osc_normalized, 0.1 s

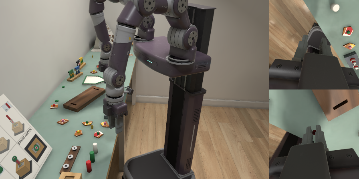R 290 -194 97, -1 -1 -100, 27 -96 1, 11. L 412 283 123, 1 0 -100, 28 -96 0, 32. Base. Camera 655 983 678, -37 -81 -46, -91 42 1

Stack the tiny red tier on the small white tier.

[0.046, 0.171, -0.004, 0.005, -0.004, 0.096, 1.00, 0.000, 0.000, 0.000, 0.000, 0.000, 0.000, 0.31, 0.000, 0.000, 0.000]
